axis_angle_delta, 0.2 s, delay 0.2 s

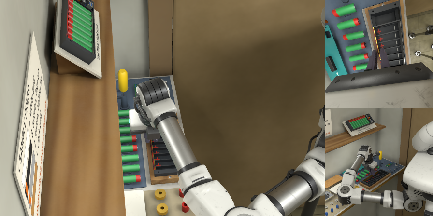R 628 -264 41, -6 -30 -95, -98 21 0, 10. Camera 899 635 1021, -23 -69 -68, -95 32 0

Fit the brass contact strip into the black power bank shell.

position: 0.1 0.0 0.5; rotation: 0.98 -0.20 0.00 7.3
